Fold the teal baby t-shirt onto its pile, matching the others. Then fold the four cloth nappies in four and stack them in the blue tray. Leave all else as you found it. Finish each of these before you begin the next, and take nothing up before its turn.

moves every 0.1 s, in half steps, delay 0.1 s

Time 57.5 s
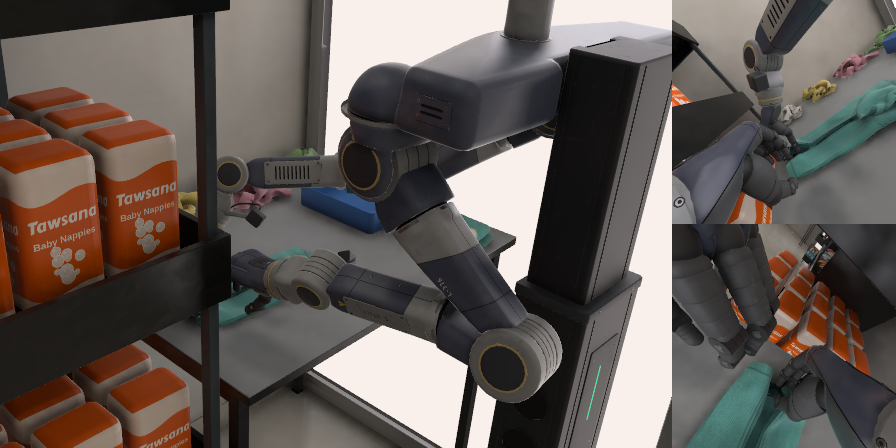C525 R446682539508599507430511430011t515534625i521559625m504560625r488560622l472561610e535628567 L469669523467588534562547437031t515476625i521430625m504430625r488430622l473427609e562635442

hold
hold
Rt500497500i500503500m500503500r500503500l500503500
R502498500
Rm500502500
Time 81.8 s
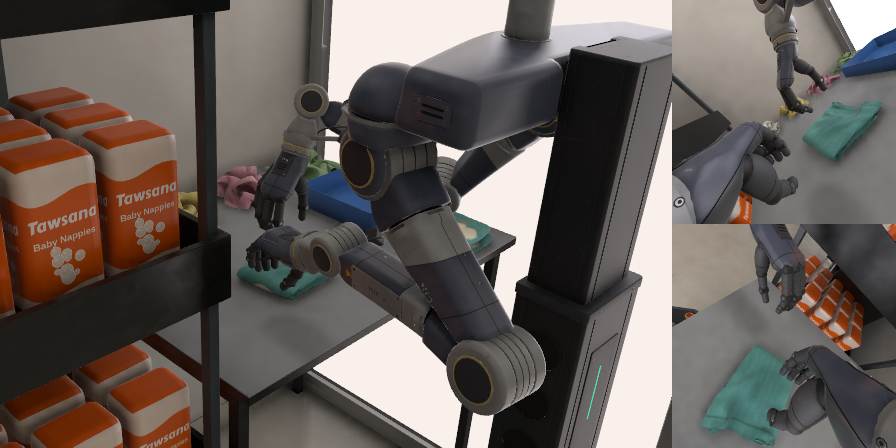C525 R485662579514597518441523423051t515514624i521580625m504580625r487580622l472582609e558641589 L483663535476591535552542426031t515476625i521430626m504430625r488429622l472427609e555636436

R468538453509498495500t500501500m500500501r500499500l500499500
R468540453509496495500t500506500i500497500m500499500
R470538457509498495500t500501500i500499500
R481530472
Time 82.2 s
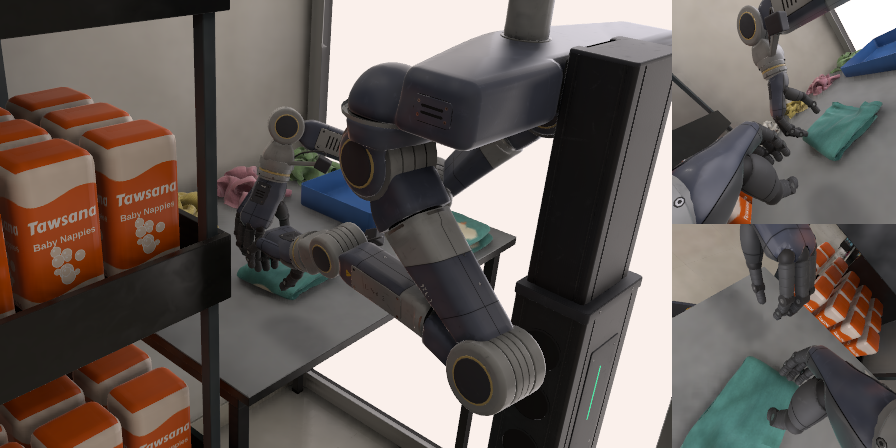C525 R478671568519595525444531423048t515516624i521578625m504579626r487579622l472581609e551639584 L483663535476591535552542426031t515476625i521430626m504430625r488429622l472427609e555636436

R495524489502500500500
R504522500
R504522500
R502522500
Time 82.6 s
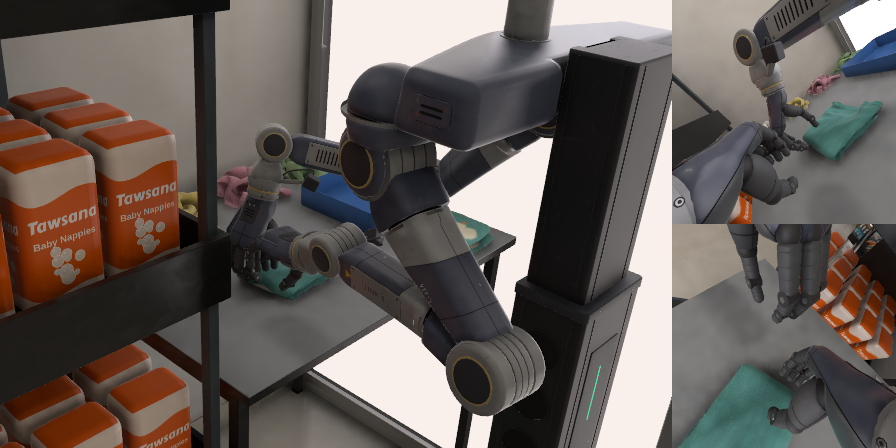C525 R475677565521594528444534424048t515516624i521578625m504579625r487579622l472581609e550639582 L483664535476591535552542426031t515476625i521430626m504430625r488429622l472427609e555636436

R502522500
R502522500
R502520500
R502512498
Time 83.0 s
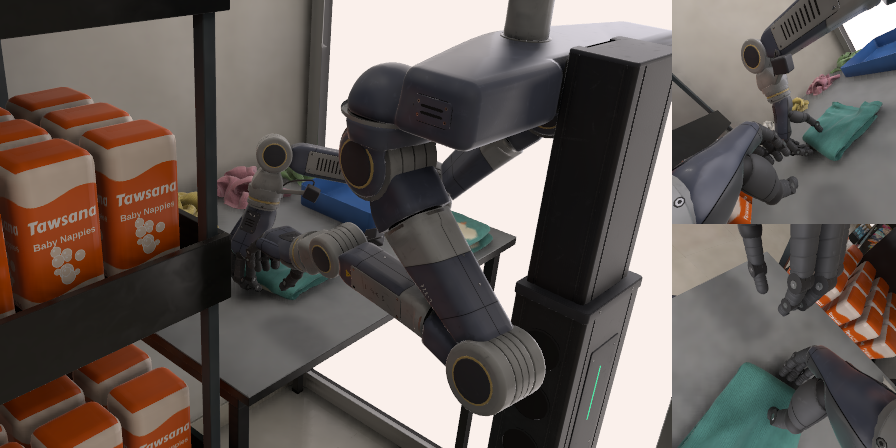C525 R475682565520594528444534424048t515516624i521578625m504579625r487579622l472581609e551640581 L483664535476591535552542426031t515476625i521430626m504430625r488429622l472427609e555636436

Rt500502500i500498500m500497500r500497500l500497500
R504502502t501505500m500499500r500494500l500494500
R506502503t501510499i500496500m500498500r500494500
R506502505t501515497i500493499m500496499r500495500l500496500
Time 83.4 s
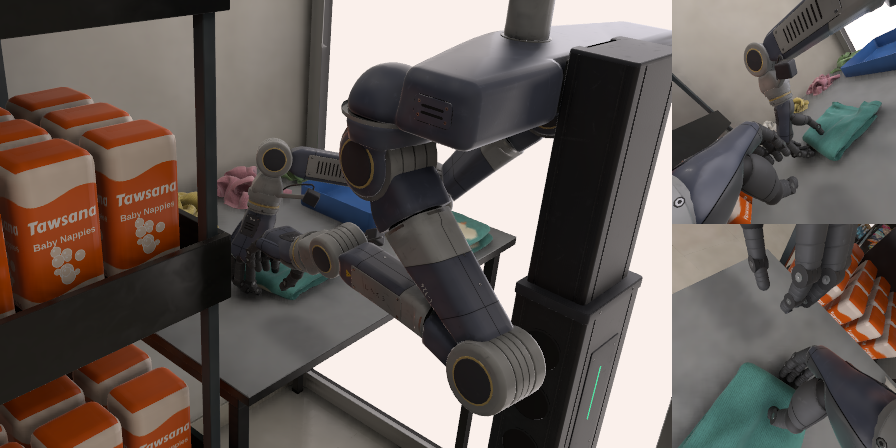C525 R475683565520594527444534424044t515517624i521576625m504577625r487576622l472578609e551641581 L483663535476591535552542426031t515476625i521430626m504430625r488429622l472427609e555636436

R506502505t501512498i500493499r500496500l500497500
R506502505t500511498i500493499m500495499r500496500l500496500
R506500503t500509498i500494499m500495500r500496500l500496500
R506500503t500508498i500494499m500495500r500496500l500496500
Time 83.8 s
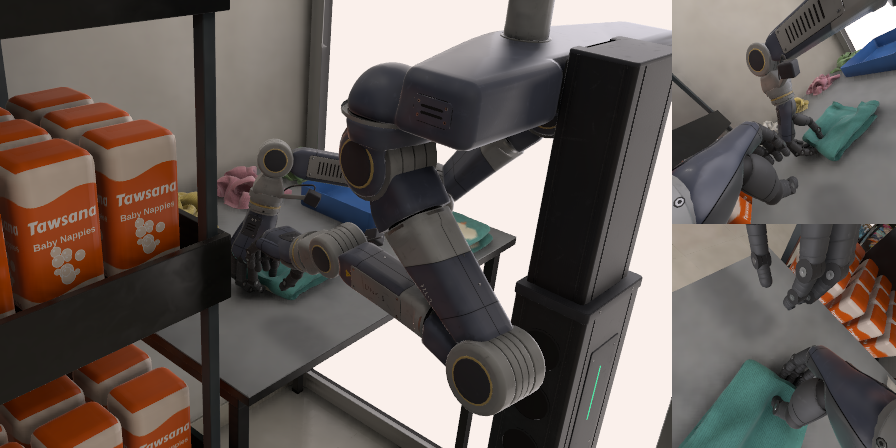C525 R476684566520594527444534424024t516531622i521568624m504573624r487570622l472573609e552641581 L483664535476591535552542426031t515476625i521430626m504430625r488429622l472427609e555636436

R504500502t500507499i500495500m500495500r500496500l501496500
R504500504i500496500m500496500r500496500l501496500
R504500504t500505499i500496500m500496500r500496500l500496500
R506500503t500505499i500495499m500496500r500496500l500495500
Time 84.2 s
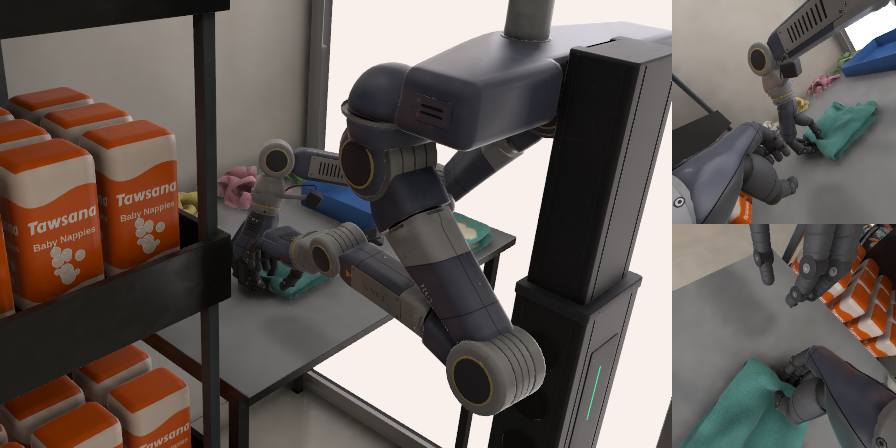C525 R476684567520594528444534424011t516539621i521562624m504567624r487566622l473568609e552642581 L483663535476591535552542426031t515476625i521430626m504430625r488429622l472427609e555636436

R506500503t500505498i500495499m500496499r500496500
Rt500505498i499495499m500496499r500496500l500497500
R504502502t501506498l500498500
R506502503m500497500l500498500
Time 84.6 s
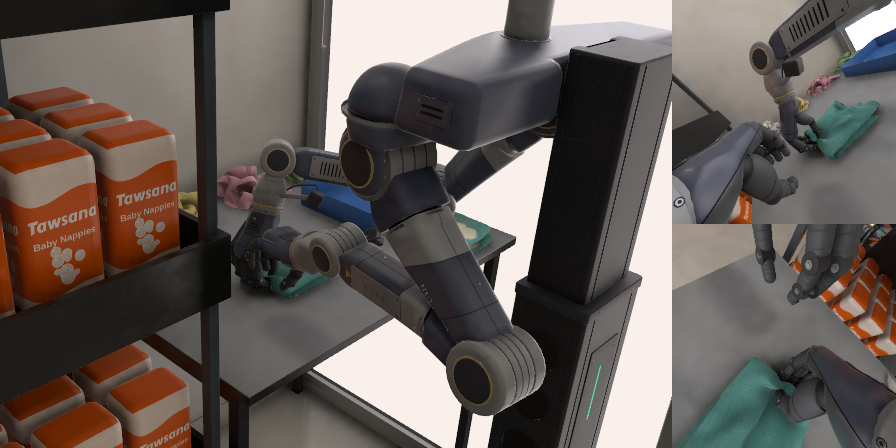C525 R477684567520594528444534424006t516541621i521559624m504563624r487561622l472563609e553642581 L483663535476591535552542426031t515476625i521430626m504430625r488429622l472427609e555636436

R506500503i500495499r500498500
R504500502m500497500l500498500
R504502504t500507498
R506502505i500494498m500497499r500498500
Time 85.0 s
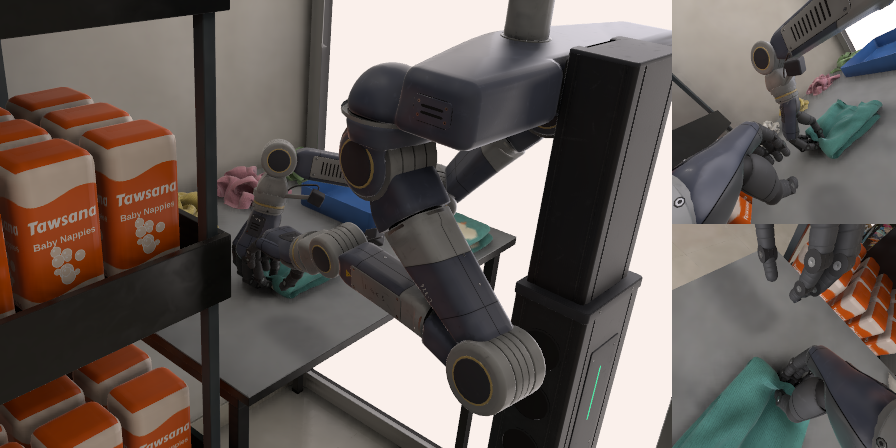C525 R478685568520594528444534424004t516541621i521559624m504561624r487559622l472561609e554642582 L483664535476591535552542426031t515476625i521430626m504430625r488429622l472427609e555636436

Rt500508498l500499500
Rm500497499l500499500
Rr500498499
Rt501508497i500493498m500497499l500499500
hold
Rr500499500l500499500
Rt500509497m500497499
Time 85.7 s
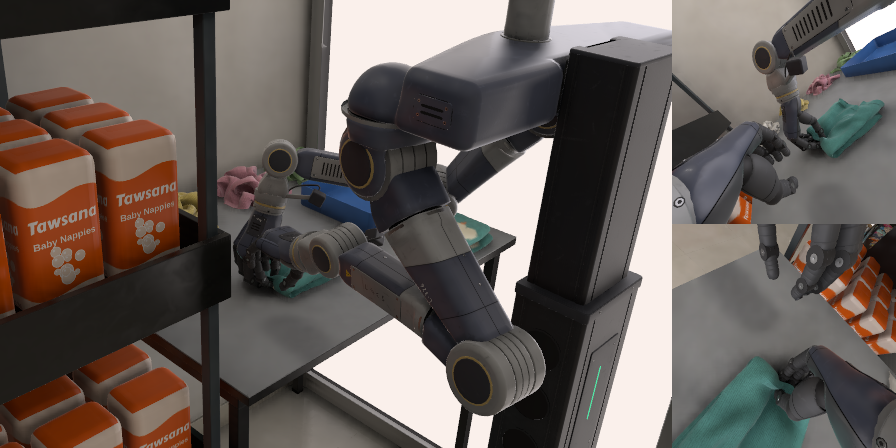C525 R478685569520594528444534424003t516541622i521558624m504560624r487556622l472558609e554642582 L483664535476591535552542426031t515476625i521430626m504430625r488429622l472427609e555636436

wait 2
R506476505496500504500i499493498m501496499r500499500l500499500e505498513
R507452507491500507500
R509444511489500509500i499492498
R511448511489500507500t500510497r500499500
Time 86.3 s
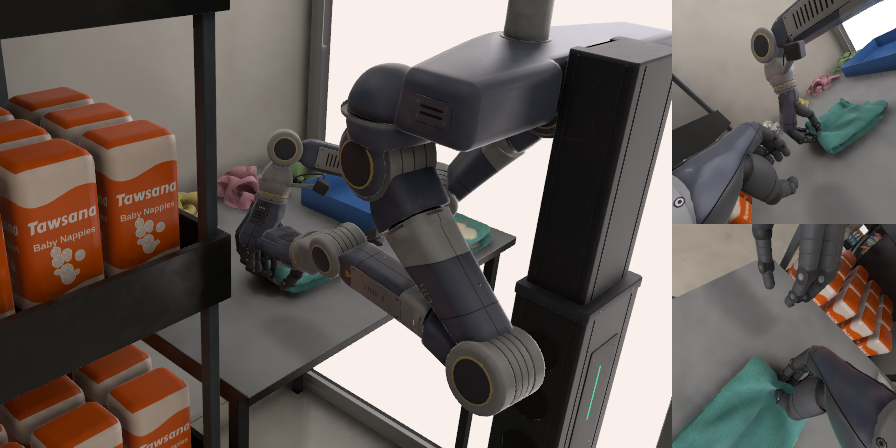C525 R479678569517596524443529423003t516541622i521558625m504559625r487556622l472557609e555642584 L483664535476591535552542426031t515476625i521430626m504430625r488429622l472427609e555636436

R513450511489500507500
R513450515489500509500t501511496i500491497m500496499r500498500l500499500
R516454520489500509500
R518458520489500507500m500495499l500498500
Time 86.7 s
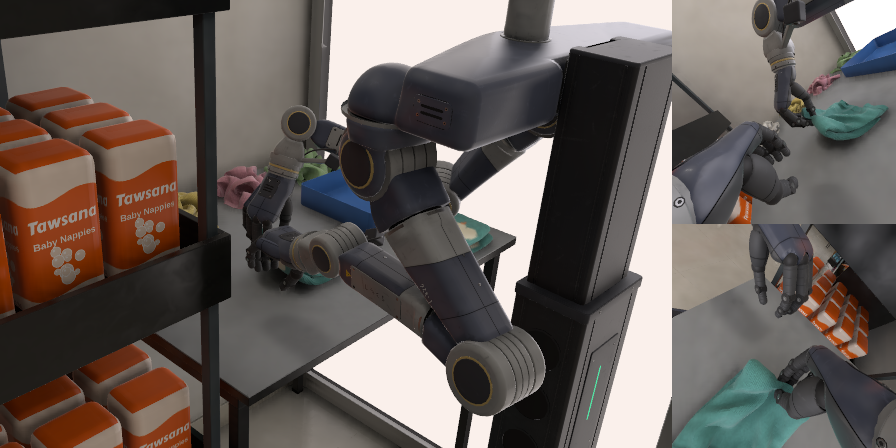C525 R481668572511598515442519421002t516542623i521558625m504559625r487554622l472556609e557642586 L483663535476591535552542426031t515476625i521430626m504430625r488429622l472427609e555636436

R513474513494500503500t500511496r500499500
hold
R502500500500500500500i499490497r500499500
hold
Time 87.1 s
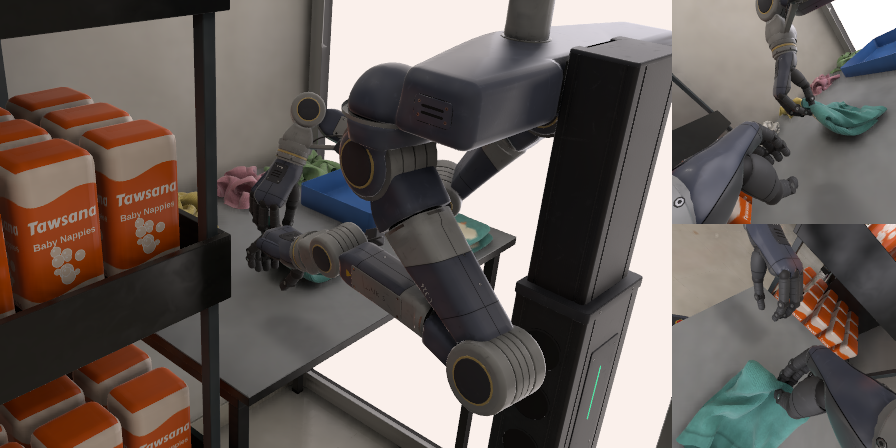C525 R483663575508599511442514420002t516542623i521558625m504558625r487554622l472555609e559643588 L483663535476591535552542426031t515476625i521430626m504430625r488429622l472427609e555636436

Rt500512496m500495498
Rr500499500l501499500
Rt501513495i499490496
R504492502498500502500m500495498r500498499
R513478515493500505500i500489496
R524466526489500507500
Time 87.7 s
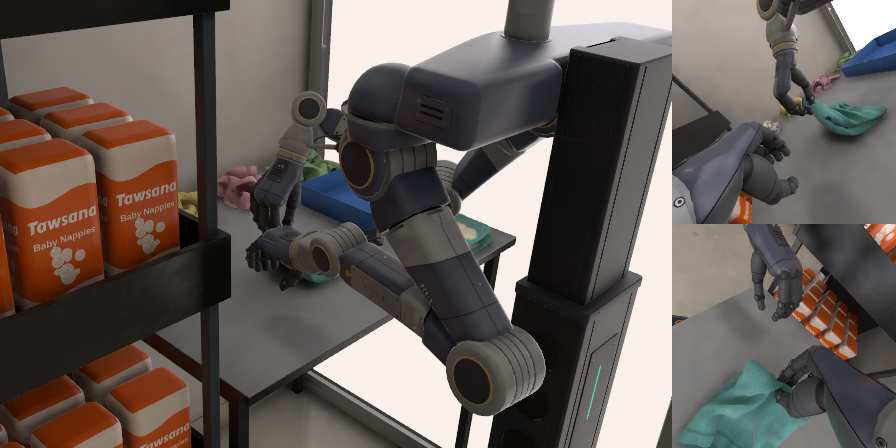C525 R483662575507599510441513420001t516542623i520558626m504558625r487552622l473554609e559643588 L483664535476591535552542426031t515476625i521430626m504430625r488429622l472427609e555636436

R527462531489500509500
R527462533489500509500
R527466535487500509500
R529470535487502509500
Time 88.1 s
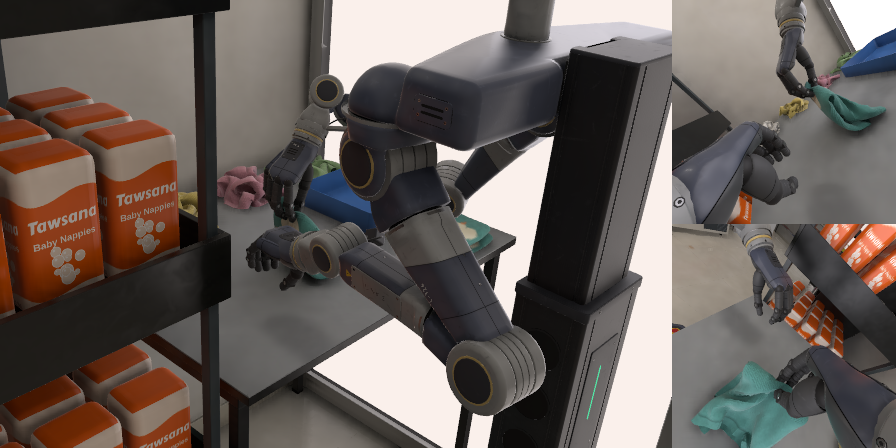C525 R488655582501600502441502419001t517542623i522558626m504558625r487551621l473554609e562643590 L483663535476591535552542426031t515476625i521430626m504430625r488429622l472427609e555636436

R531472535489502509500
R531472537489502509500
R529470535489504509500
R527470533489506507500e522494522
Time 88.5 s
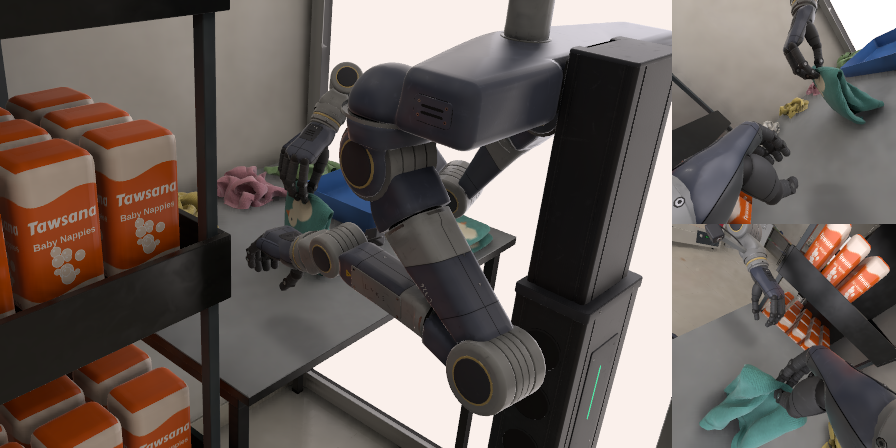C525 R494648590493599492440490421001t517542623i522558626m504558625r487551621l473554609e566644592 L483663535476591535552542426031t515476625i521430626m504430625r488429622l472427609e555636436

R525470531491508505500e527492529
R523468528491510505500e528492527
R522466524491514507500e528494521
R522464522493520507500
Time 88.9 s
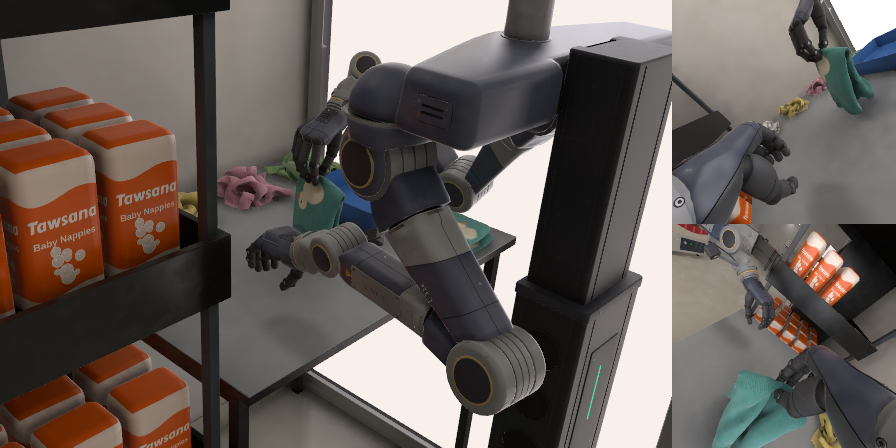C525 R498642597488598486435482426001t517542623i522558626m504558625r487551621l473554609e571643598 L483663536476591535552542426031t515476625i521430626m504430625r488429622l472427609e555636436

R520464520495522506500
R516468518496520504500
R509482511498512502500
hold
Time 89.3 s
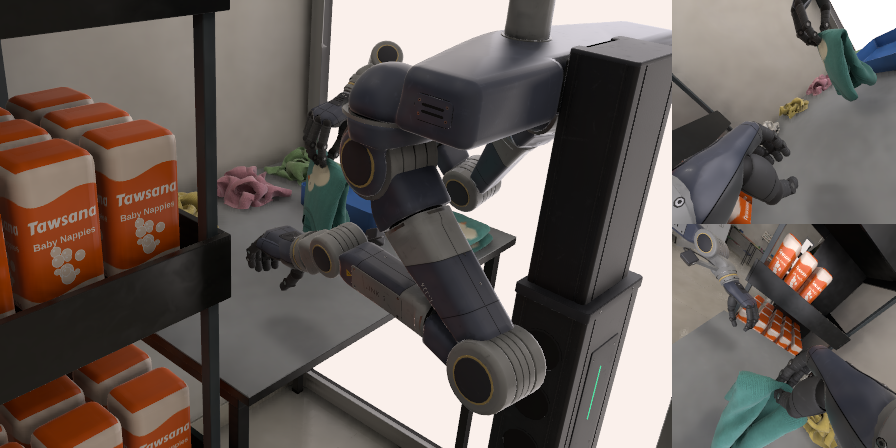C525 R502635601482597485426476437001t516542623i522558626m504558625r487551621l473554609e575643599 L483663536476591535552542426031t515476625i521430626m504430625r488429622l472427609e555636436

hold
hold
hold
hold
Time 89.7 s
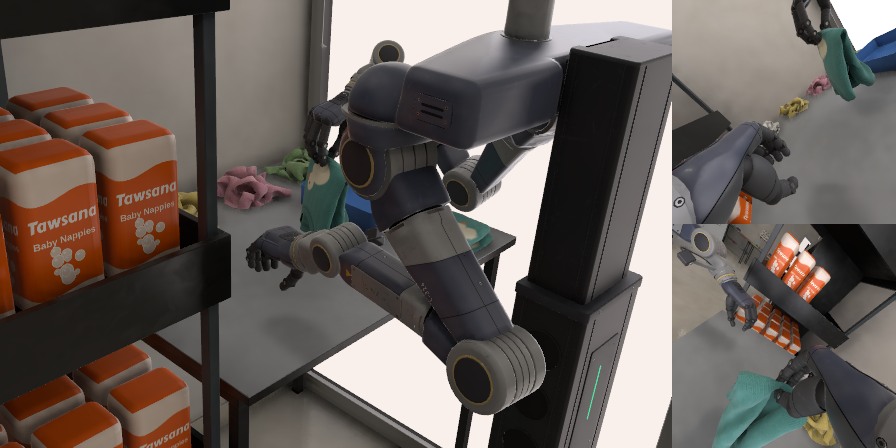C525 R502635601482597485426476438001t516542623i522558626m504558625r487551621l473554609e576643599 L483663536476591535552542426031t515476625i521430626m504430625r488429622l472427609e555636436

R500498496
hold
hold
hold
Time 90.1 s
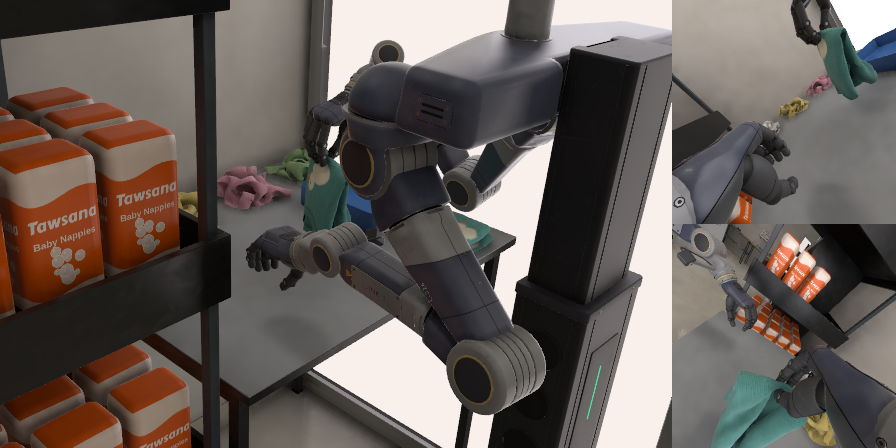C525 R502635601482597485426476438001t516542623i522558626m504558625r487551621l473554609e575643599 L483663536476591535552542426031t515476625i521430626m504430625r488429622l472427609e555636436

hold
hold
hold
hold
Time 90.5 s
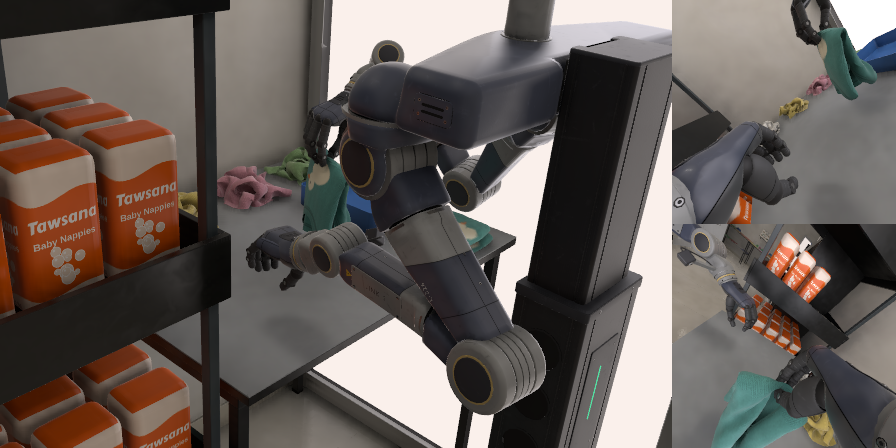C525 R502635601482597485426476438001t516542623i522558626m504558625r487551621l473554609e575643599 L483663536476591535552542426031t515476625i521430626m504430625r488429622l472427609e555636436

hold
hold
hold
hold
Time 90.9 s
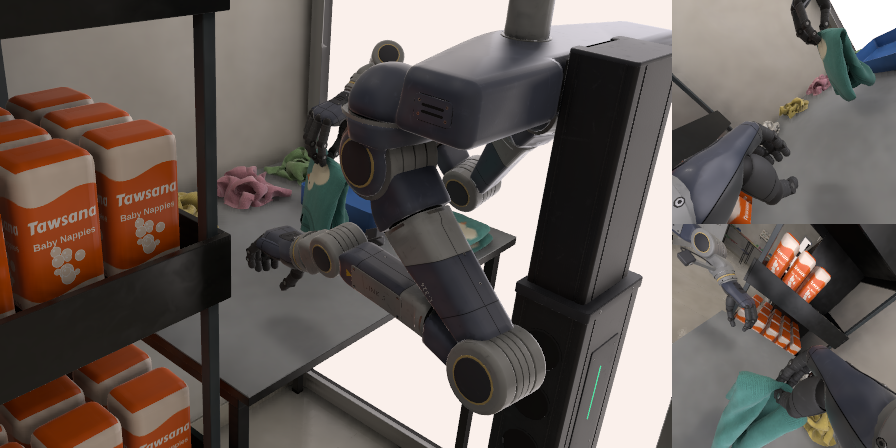C525 R502635601482597485426476438001t516542623i522558626m504558625r487551621l473554609e575643599 L483663536476591535552542426031t515476625i521430626m504430625r488429622l472427609e555636436

hold
hold
hold
hold
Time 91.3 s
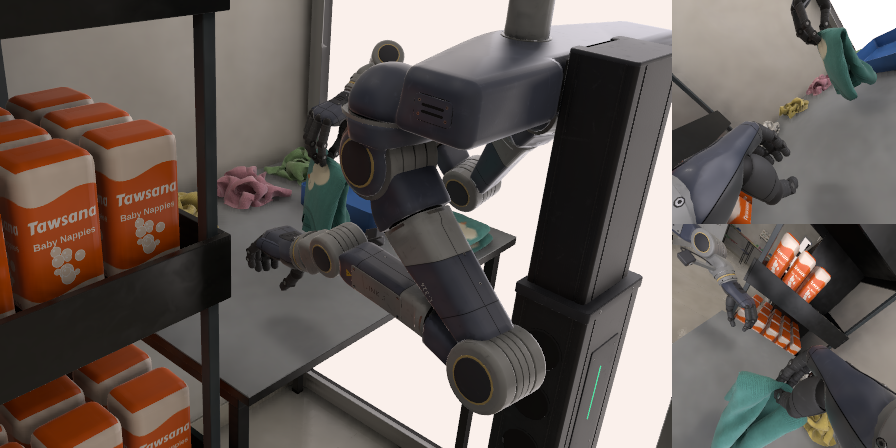C525 R502635601482597485426476438001t516542623i522558626m504558625r487551621l473554609e575643599 L483663536476591535552542426031t515476625i521430626m504430625r488429622l472427609e555636436

hold
hold
hold
hold
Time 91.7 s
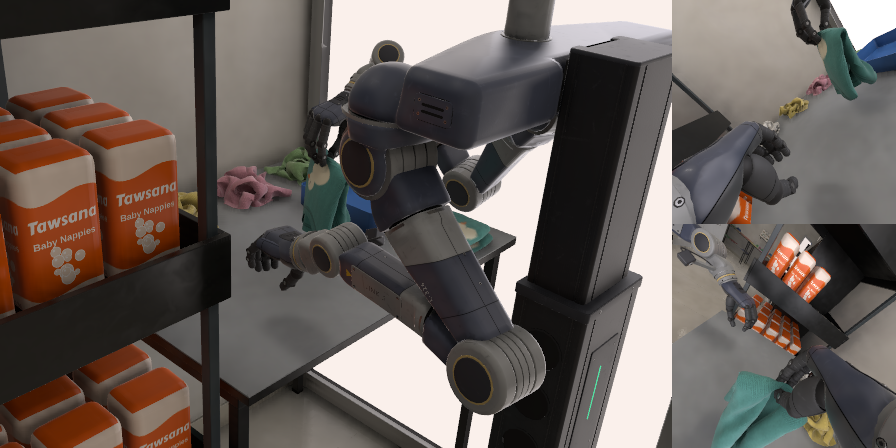C525 R502635601482597485426476438001t516542623i522558626m504558625r487551621l473554609e575643599 L483663536476591535552542426031t515476625i521430626m504430625r488429622l472427609e555636436

hold
hold
hold
hold
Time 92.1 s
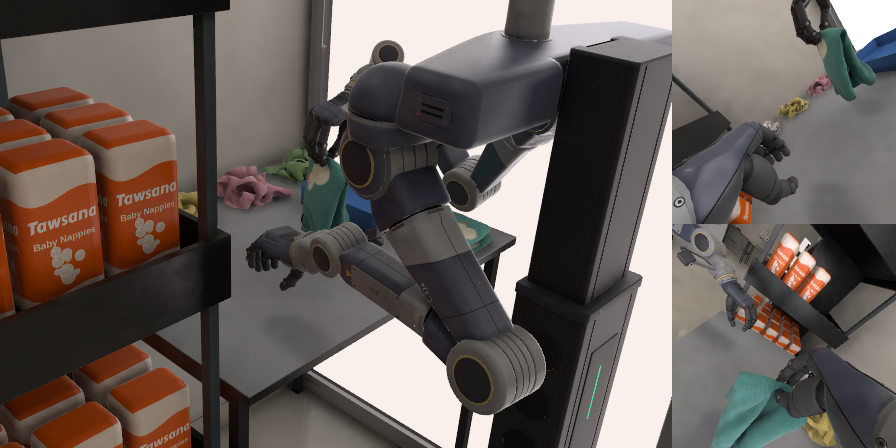C525 R502635601482597485426476438001t516542623i522558626m504558625r487551621l473554609e575643599 L483663536476591535552542426031t515476625i521430626m504430625r488429622l472427609e555636436

B499500500
B492498500
R502500498 B481496500
R506496497500500502500 B469494500
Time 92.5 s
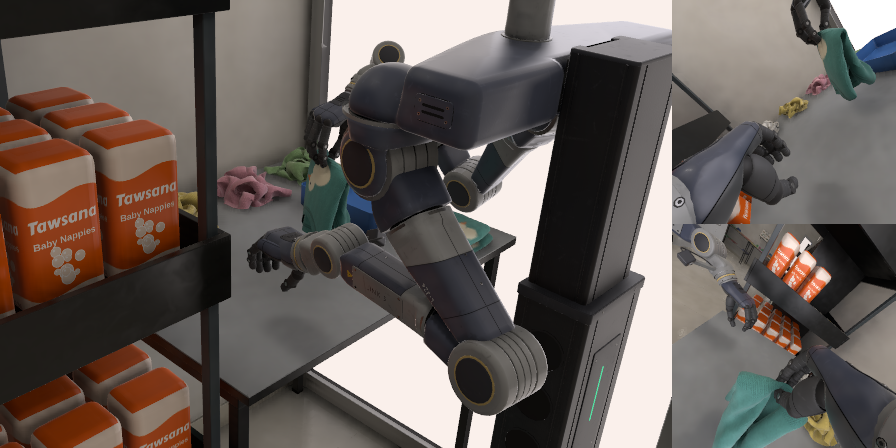C525 R503635600482597485425477438001t516542623i522558626m504558625r487551621l473554609e577643598 L484664535476591535552542425031t515476625i521430626m504430625r488429622l472427609e556636436

R511494493 B459492500
B450489500
B444488500
B440487500
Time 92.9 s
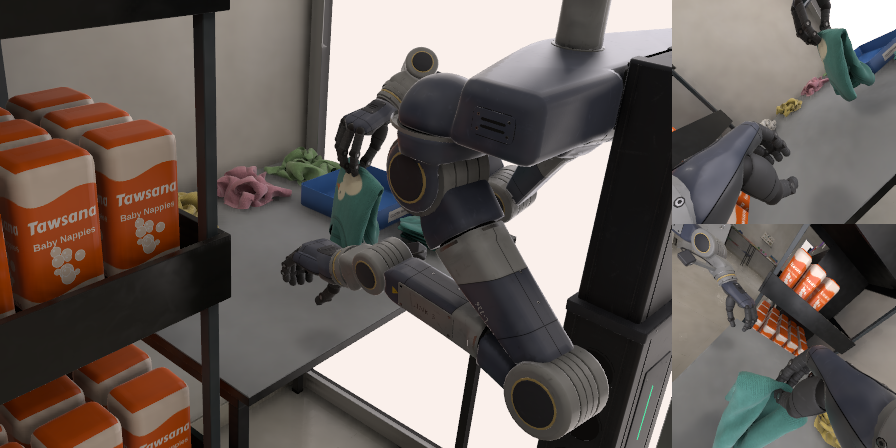C525 R520635589481597485426476438001t516542623i522558626m504558625r487551621l473554609e591643588 L502663523476591535552542426031t515476625i521430626m504430625r488429622l472427609e571635425

B437487500
B437487500
B440488500
B445488500
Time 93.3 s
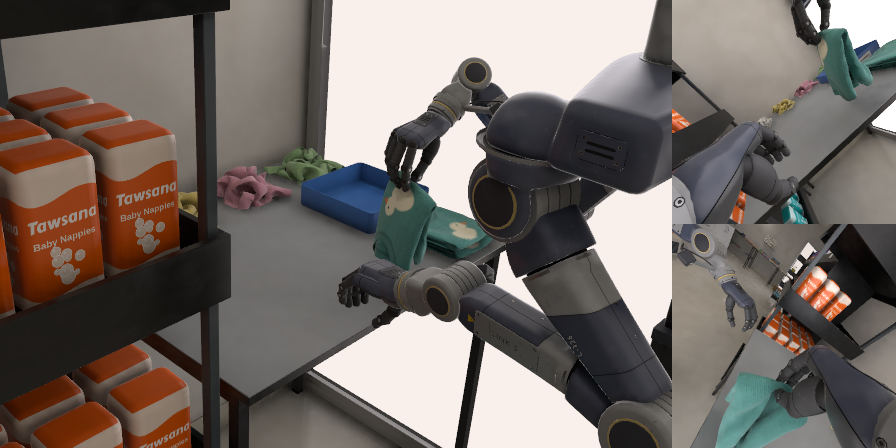C525 R543635573481597485426476438001t516542623i522558626m504558625r487551621l473554609e614643573 L525663508476591535552542426031t515476625i521430626m504430625r488429622l472427609e594636410

B452490500
B461492500
B471494500
B482496500
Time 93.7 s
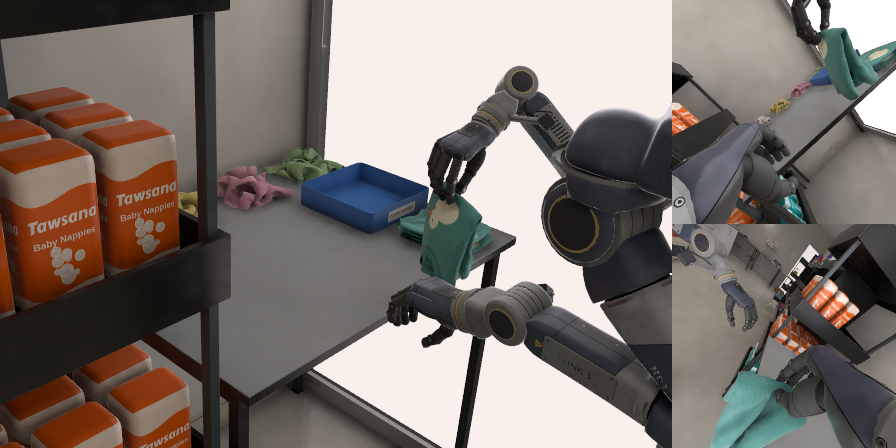C525 R561634562481597485426476438001t516542623i522558626m504558625r487551621l473554609e632643561 L542663497476590535552543426031t515476625i521430626m504430625r488429622l472427609e612636399

hold
hold
B500500500
R500498504500502500500 L498500502
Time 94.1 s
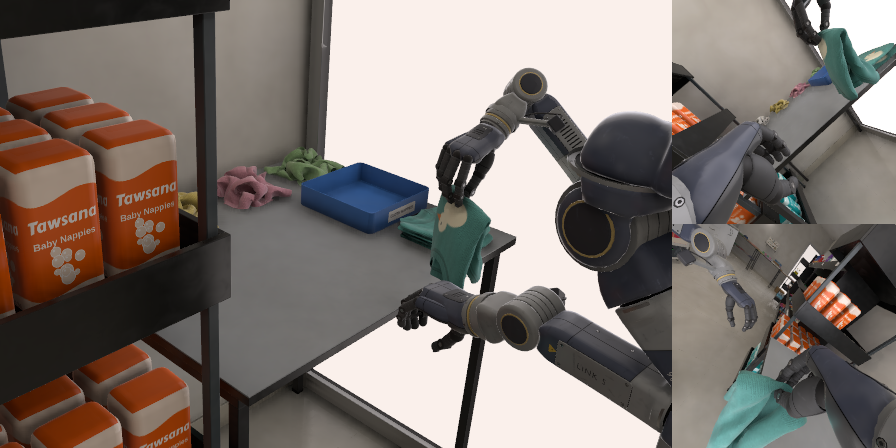C525 R562635561481597485426476438001t516542623i522558626m504558625r487551621l473554609e636643559 L544664495476591535552542426031t515476625i521430626m504430625r488429622l472427609e616636396

R506484521500512502500 L497494514500506500500
R508472545498522504500 L489488531498514500500
R504472561498526504500 L482488542496516500500
R502474562498528504500 L479490546496516500500
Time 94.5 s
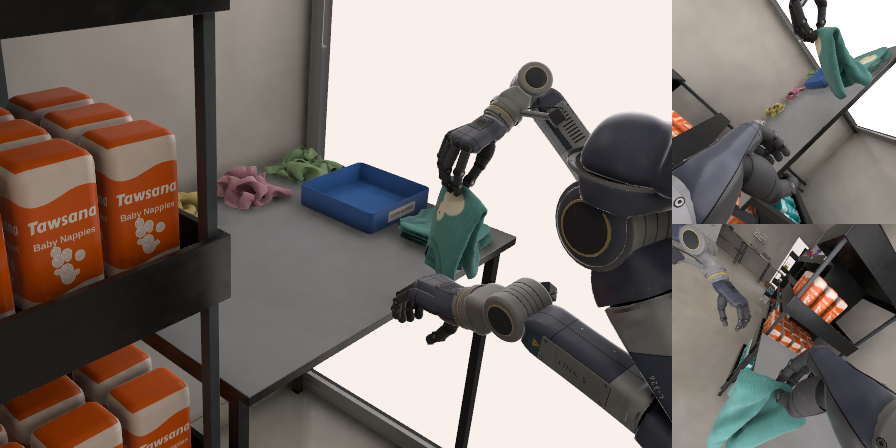C525 R563631568478597486420474447001t516542623i522558626m504558625r487551621l473554609e637642560 L542662500478591535547541422031t515476625i521430626m504430625r488429622l472427609e610642399

R502474560497528506500 L482490544496516500500
R502474557497528506500 L484488543496516500500
R500476556497528506500 L484488541496514500500
R500478556499528506500 L484488541498514500500
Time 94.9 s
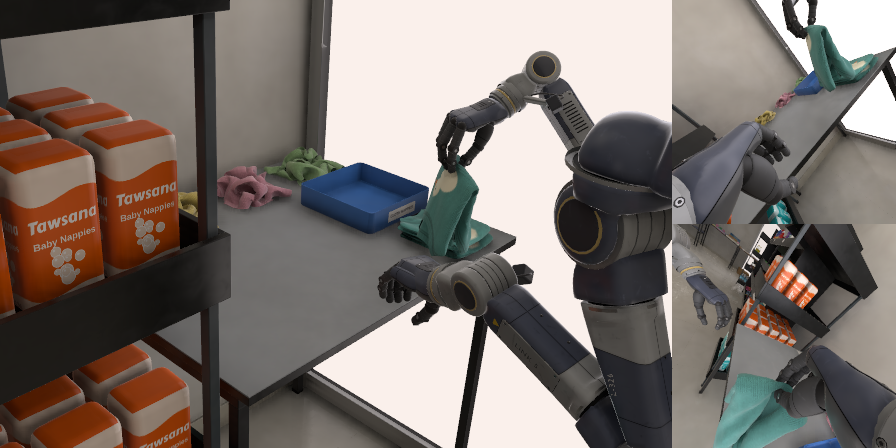C525 R562626581472595489411470465001t516542623i522558626m504558626r487551621l473554609e638640563 L538660510483592534537538415031t515476625i521430626m504430625r488429622l472427609e598653411

R498482558500528504500 L482488542498516500500
R497484556499528506500 L482488542496516500500
R497488556499528506500 L482488542496516500500
R497492556499530506500 L482488540496516500500
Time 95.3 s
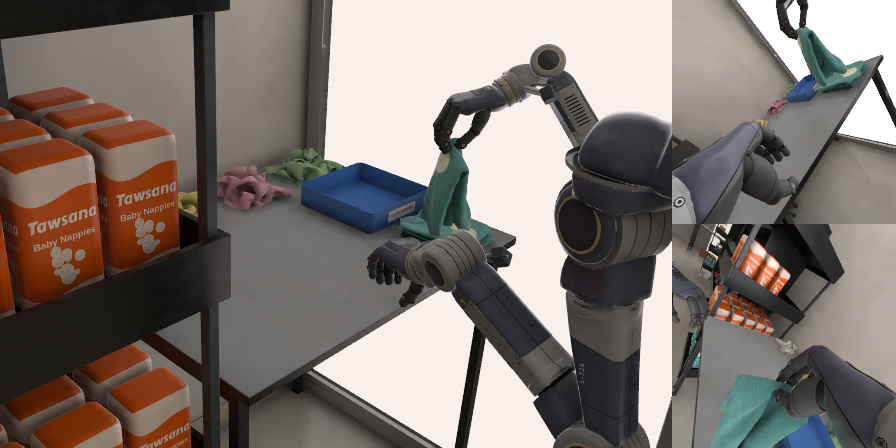C525 R561622595466594494407466485001t516542623i522558626m504558626r487551621l473554609e638638565 L534658520488593534527536411031t515476625i521430626m504430625r488429622l472427609e590660428

R495494556501530506500 L482488540496516500500
R493496554501530506500 L482488542498514498500
R493498554501530506500 L482488542498514498500
R491500553501530506500 L482488542498516500500
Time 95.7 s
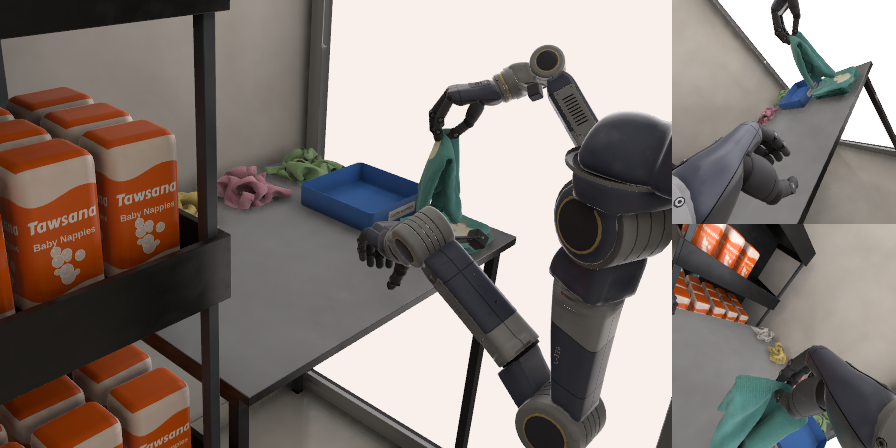C525 R559621608462592502408462506001t516542623i522558626m504558626r487551621l473554609e638637566 L530656529493594533517533407031t515476625i521430626m504430625r488429622l472427609e582661444

R491500555503530508500 L482488542496516500500
R491500555503530508500 L482488540496514500500
R489500553503530506500 L482488540498514500500
R487500551503530506500 L482488542498516500500
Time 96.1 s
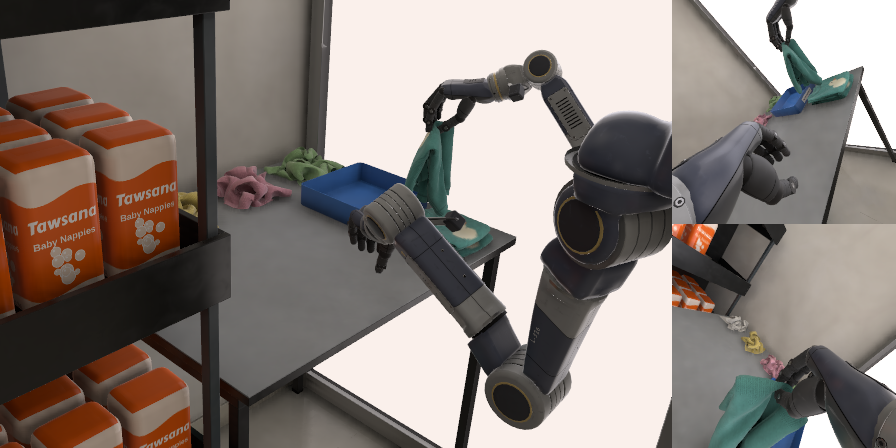C525 R557622621459590512414457526001t516542623i522558626m504558626r487551621l473554609e638637565 L526653539497595530506530405031t515476625i521430626m504430625r488429622l472427609e574659458

R485500553503530506500 L482488542496516500500
R485502555505530507500 L482488542496516500500
R485504553505532507500 L482488542498516500500
R483504553505532507500 L482488540498514500500
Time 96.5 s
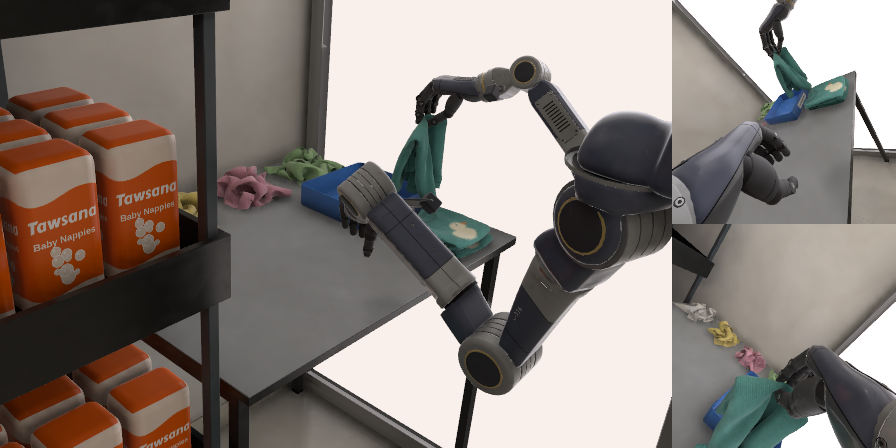C525 R553623634459588523424453544001t516542623i522558626m504558626r487551621l473554609e635637565 L521651549501596528494528404031t515476625i521430626m504430625r488429622l472427609e566653469

R481504552505532507500 L482488540498514500500
R483506549505530507500 L484488539498514500500
R489504527506518505500 L490492523498508500500
hold
